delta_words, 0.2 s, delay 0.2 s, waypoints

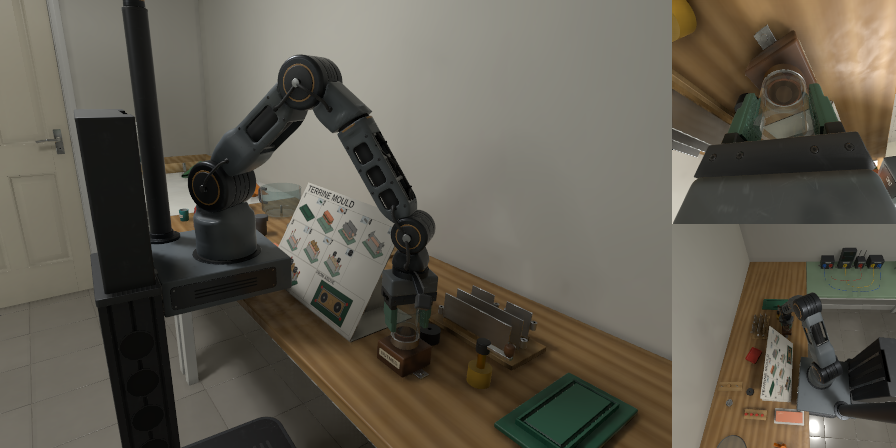R 149 446 749, 0 100 0, -97 0 -25, 57. Base. Camera 1364, 1 31 95, 100 -2 0

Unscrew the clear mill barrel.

R right 1 away 1 ccw 27 close 10 B500500500
